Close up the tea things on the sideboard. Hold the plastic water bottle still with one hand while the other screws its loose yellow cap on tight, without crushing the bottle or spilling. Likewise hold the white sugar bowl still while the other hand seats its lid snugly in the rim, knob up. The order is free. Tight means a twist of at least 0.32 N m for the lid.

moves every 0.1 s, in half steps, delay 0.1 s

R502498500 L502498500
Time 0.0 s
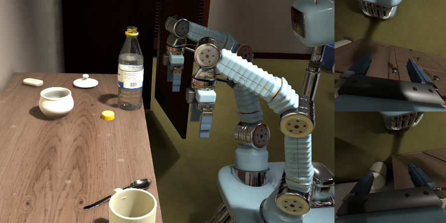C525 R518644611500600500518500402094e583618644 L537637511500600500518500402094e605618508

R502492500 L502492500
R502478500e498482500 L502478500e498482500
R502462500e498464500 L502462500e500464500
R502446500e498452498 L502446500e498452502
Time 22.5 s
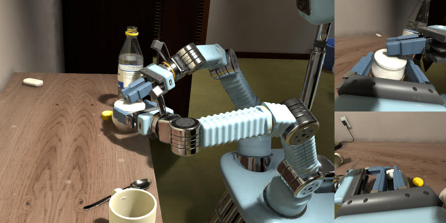C525 R483609497426532441438500578020e562614599 L486617499438510578578500562088e596613486

R502496502502500498500
hold
hold
hold
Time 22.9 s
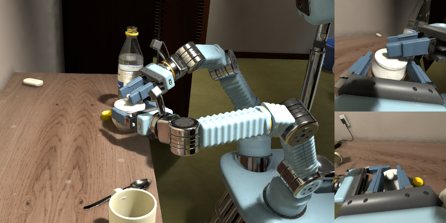C525 R483608497427534441438500578036e562614599 L486617499438511578578500562094e596613486

L502496502
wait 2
R509492509
R518486516
R535474530498500502500
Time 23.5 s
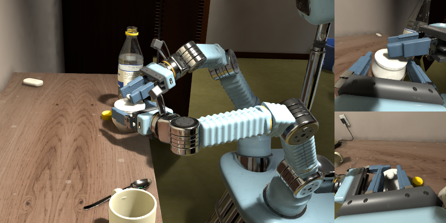C525 R484608498427534441438500578036e562614599 L486617499438511578578500562094e596613486

R552466540
R569458552495502506500 L502492504
R580456557493502509540 L502490504
R581458568490502513540 L499488508500496500500
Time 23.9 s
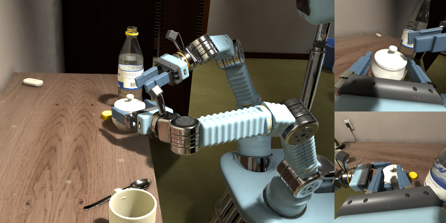C525 R497600507425529441438500579038e572604613 L486617499438511578578500562094e596612486

R572462577490504515540 L497488510500494500500
R548464590488506517540 L492490513500490500500
R523468599486508517527 L490494515500488500500
R492474602488508517500 L490498513500488500500
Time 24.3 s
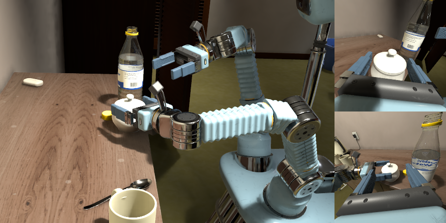C525 R507594522421517442441500580089e582599627 L485615501435511575575500566094e597611487

R473480594488508515500 L493498509500490500500
R457484578490508513500
R455488561493506511500 L500498504500498500460
R461490542497504508500 L502498502500498500460
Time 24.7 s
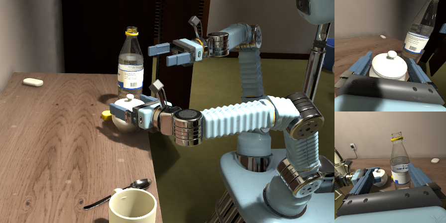C525 R501591539417505445445500583094e589598640 L484616502431511571572500570092e599610489

R475494525498502504500 L502496502500500500460
R488494513498502502500 L502496502500500500490
L502496502500500500490
L502496502500500500490
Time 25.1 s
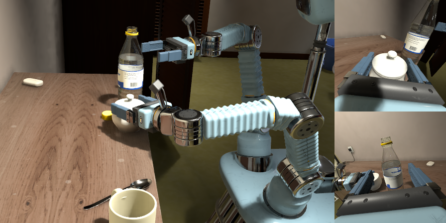C525 R496590543416502446446500584094e590598642 L483616502430511571571500570085e600610489

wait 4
R494502497
R483508490
R468516480
R457522473
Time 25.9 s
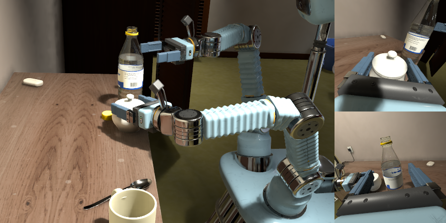C525 R494592542416502446446500584094e587599639 L483616502430511571571500570085e600609489

R449522470
R447520468
R451516470
R455514471
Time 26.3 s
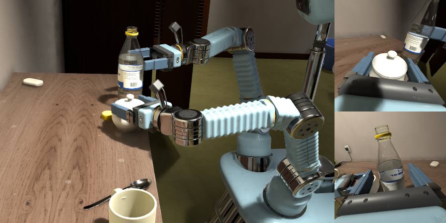C525 R484597535416502446446500584094e579600631 L483616502430511571571500570085e600609489

R464508478
R474504483
R485498492
R492498497
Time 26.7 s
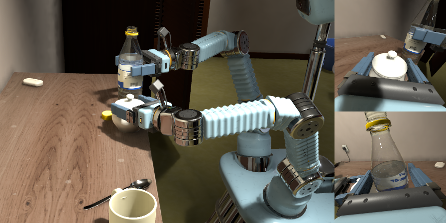C525 R477599531416502446446500584094e574602627 L483616502430511571571500570085e600609489

R498498500
hold
R502496502
R502496502500500500494
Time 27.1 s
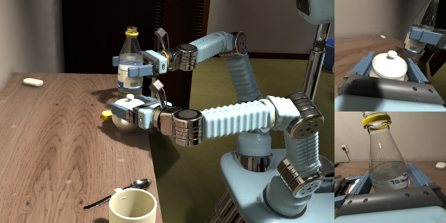C525 R476599530416502446446500584094e573602626 L483616502430511571572500570085e600609489

hold
R502496502500500500494
hold
R502496502500500500494
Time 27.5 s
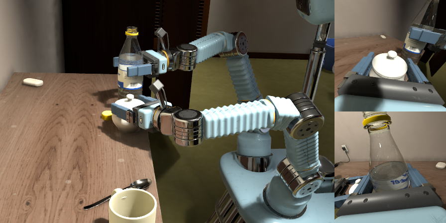C525 R476599530416502446446500584082e573602626 L483616502431511571572500570085e600609489

hold
R502496502500500500494
hold
hold
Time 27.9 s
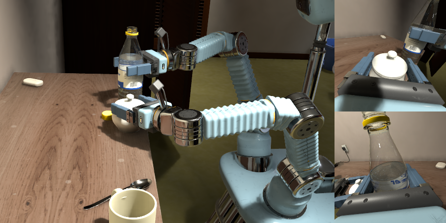C525 R476599530416502446446500584076e573602626 L483616502430511571571500570085e600609489

R502496502500500502494
hold
R502498502500500500504
hold
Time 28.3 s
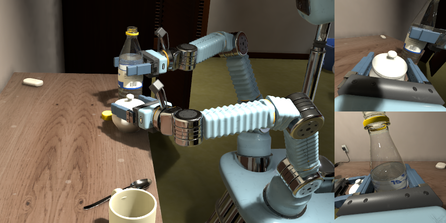C525 R476599530416502446446500584074e573602626 L483616502430511571571500570085e600609489

hold
R502498502500500500504
hold
R502494502 L500494502
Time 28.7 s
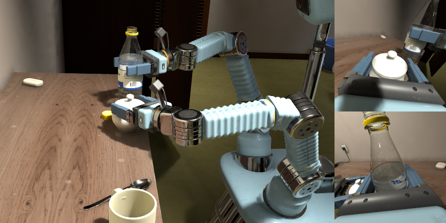C525 R476599530416502446446500584073e573602626 L483616502430511571571500570085e600609489

R504490502 L500488502
R508482503 L492478501500496502500
R517474506 L482464500500490502500
R533470512 L462460500500482502500
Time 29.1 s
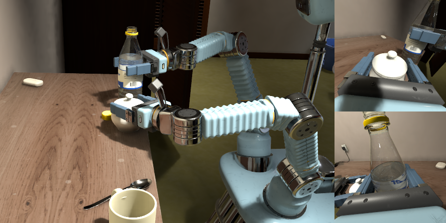C525 R476598530416502446446500584073e574602626 L482614502429511570570500571085e599610489

R546470517 L440460495500470500500
R564472521 L420466497500462500500
R578480525 L411474500500458500500
R586492526 L406484509502462502500
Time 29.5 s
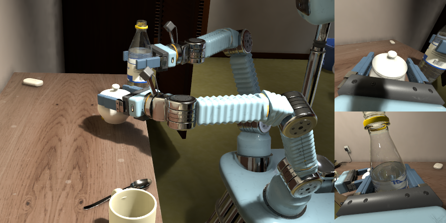C525 R484593533416502446446500584073e579600630 L471608501419511557557500582085e595610491

R586504526 L405492521502466502500
R580522523 L404500531500470502500
R574542519 L405506537500472500500
R561564515 L409508538500474500500
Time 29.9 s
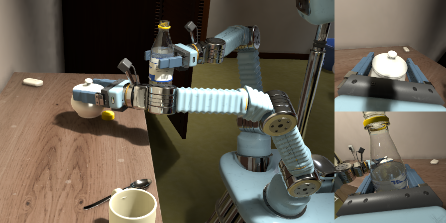C525 R501595537416502446446500584073e589598639 L452607504408511537537500593085e584612498

R547584507 L411512538502476500500
R534596502 L423514536500482502500
R525602495 L442518528500486502500
R517608490 L464518518
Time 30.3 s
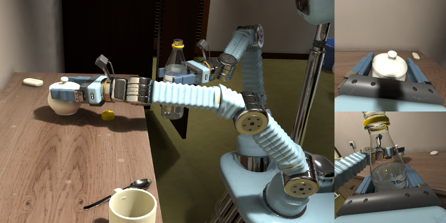C525 R511613539416502446446500584073e592598642 L433611512403511521521500598085e567621511

R510610487 L483516508500496502500
R506610485 L494512503
R506608485 L500506502
R506604487
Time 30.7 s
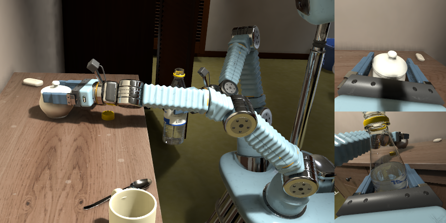C525 R513633537416501446446500584073e587598637 L429615514402511518518500598085e565623512

R503596490
R503582492
R502566496
R502544498
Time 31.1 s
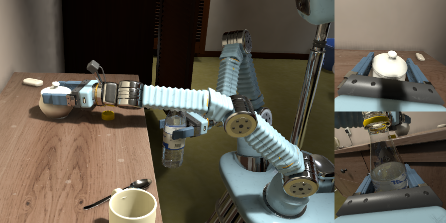C525 R513655534416502446446500584073e575602624 L429616514402511518518500598085e565623512

R502526500
R502512500
hold
hold
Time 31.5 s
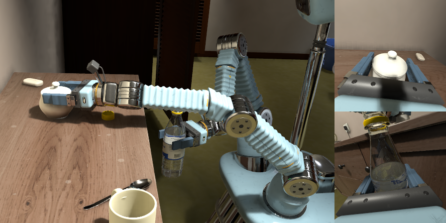C525 R513661534416502446446500584073e572603621 L429616514402511518518500598085e565623512

hold
L502498502500500500510
hold
hold
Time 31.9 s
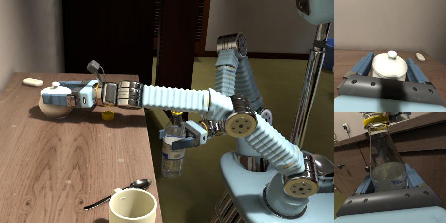C525 R513661534416502446446500584073e572603621 L429616514402511518518500598094e565623512

hold
L508496499
L518494498
L537490494
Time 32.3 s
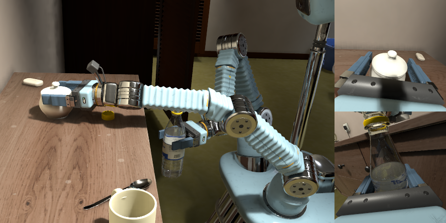C525 R513661534416502446446500584073e572603621 L429616513402511518518500598094e566622511

L557490492498500496500
L575492492497502488500
L583498497495506477500
L585506498492510465471
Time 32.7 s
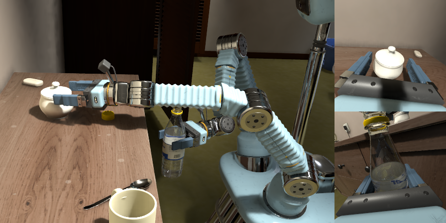C525 R513661534416502446446500584073e572603621 L441615512403515519519500598094e579612508

L589514500489510452500
L591518500488510446500
L593518501484510444500
L589516498484510446500
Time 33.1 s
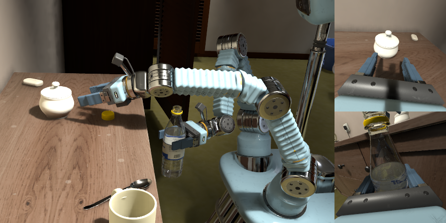C525 R513661534416502446446500584073e572603621 L458618512414545523526500596065e586606513

L585514500484510448500
L570510500487508456500
L554506500489506469500
L532504502494504481500
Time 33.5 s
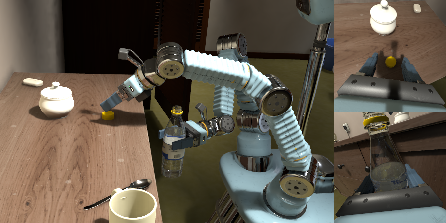C525 R513661534416502446446500584073e572603621 L472620511432569523532500595065e586607514

L516500502
hold
hold
hold
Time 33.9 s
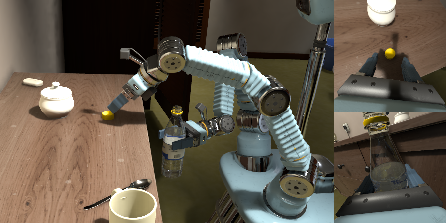C525 R513661534416502446446500584073e572603621 L476621511438575522533500594065e585607515

L493504505498500500487
L487510509
L474522513
L468530514
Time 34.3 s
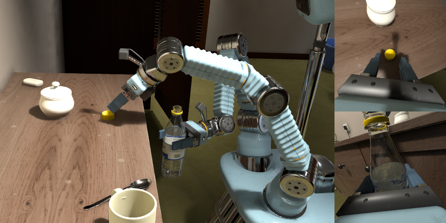C525 R513661534416502446446500584073e572603621 L474623512438576522533500594052e582608516

L468534514
L475528511
L485516508
L493506505
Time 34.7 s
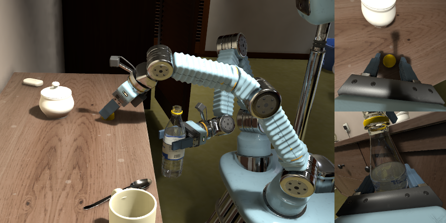C525 R513661534416502446446500584073e572603621 L468630514438576522533500594052e578611517

L498500504
hold
hold
L504496500500500500460
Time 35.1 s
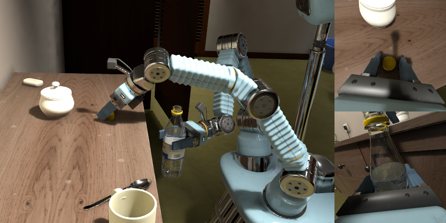C525 R513661534416502446446500584073e572603621 L467630515438576522533500594052e578611517

L504496500500500500460
L502496500500500500460
L502498502500500500490
L502498502500500500490
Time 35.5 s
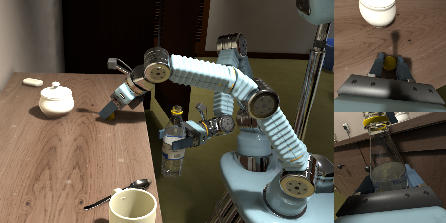C525 R513661534416502446446500584073e572603621 L467630515438576522533500594037e578611517

L502496502500500500490
hold
L502496500
hold
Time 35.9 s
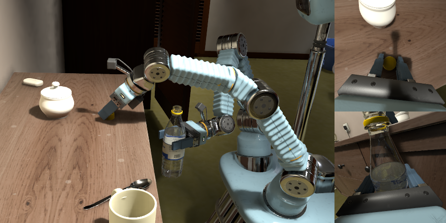C525 R513661534416502446446500584073e572603621 L467630515438576522533500594036e578611517

hold
hold
hold
L504490502
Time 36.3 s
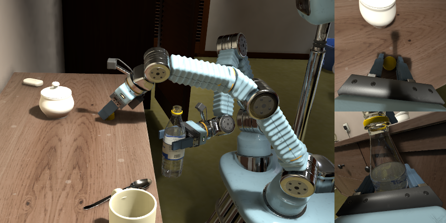C525 R513661534416502446446500584073e572603621 L467630515438576522533500594036e578611517

L508482503
L517474506500502502500
L531468512500506502500
L554468520500510500500
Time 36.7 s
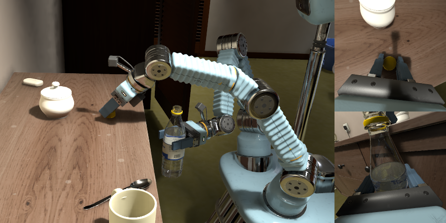C525 R513661534416502446446500584073e572603621 L469627515438575522534500594036e580609517

L575474529500514498500
L595482535500520500500
L606488540500524500500
L610492541500524498500
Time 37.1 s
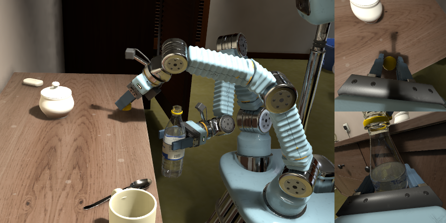C525 R513661534416502446446500584073e572603621 L484623521440575529544501590036e598601513

L610492543500524498500
L610492541500524498500
L608492541500524498500
L600498538500520498500
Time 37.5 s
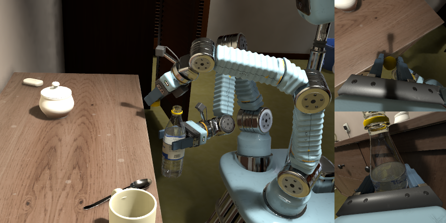C525 R513661534416502446446500584073e572603621 L506622529446575538558500581036e617599504

L585504532498516498500
L566510526498510498500
L546512519500506500500
L529510513
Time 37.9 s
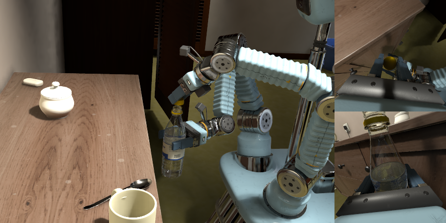C525 R513661534416502446446500584073e572603621 L521624535450576543566500576036e627601497

L517506508500502500500
hold
hold
hold
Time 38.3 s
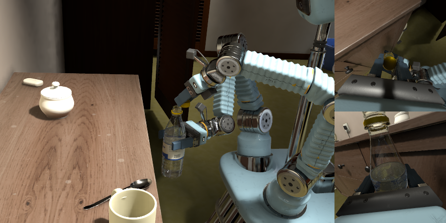C525 R513661534416502446446500584073e572603621 L524626536451575544567500575036e629601496

L497498506
L493502511
L486504517
L482506520
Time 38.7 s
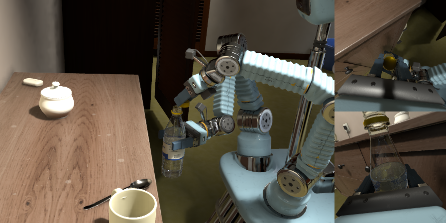C525 R513661534416502446446500584073e572603621 L523626537451576544567500575036e627601497

L482508520
L488510515
L495510509
L500510504
